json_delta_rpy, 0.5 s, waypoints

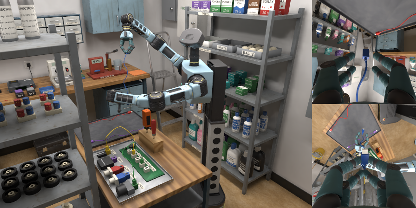R 501 -81 529, 7 41 -91, -98 17 0, 10, tips 18 -11 129, 19 15 130, -19 3 132, -19 -6 132. L 520 -12 198, -37 -79 -49, 93 -36 -12, 39, tips 18 28 131, 19 -28 131, -19 -28 131, -19 28 131. Base. Camera 444 1620 884, -7 -91 -40, -100 9 -2

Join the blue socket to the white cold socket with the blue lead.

{"right": {"position": {"x": 0.0, "y": -0.2, "z": 0.0}, "grip": 0.00, "thumb": {"thumb_x": 0.1, "thumb_y": 30.0, "thumb_z": -19.0}, "index": {"index_x": 0.0, "index_y": -44.7, "index_z": -36.8}, "middle": {"middle_x": 0.0, "middle_y": -45.4, "middle_z": -46.7}, "ring": {"ring_x": 0.0, "ring_y": 45.2, "ring_z": -44.6}}, "left": {"position": {"x": -4.8, "y": -19.3, "z": -3.9}, "rotation": {"roll": 2.2, "pitch": -4.2, "yaw": -3.8}, "grip": 0.21, "thumb": {"thumb_x": 0.0, "thumb_y": -9.7, "thumb_z": -1.2}, "index": {"index_x": 0.0, "index_y": 10.5, "index_z": -2.0}, "middle": {"middle_x": 0.0, "middle_y": 11.7, "middle_z": -2.2}, "ring": {"ring_x": 0.0, "ring_y": -11.2, "ring_z": -2.0}}, "base": {"forward": 0.0, "left": 0.1, "turn_left": 0.0}}
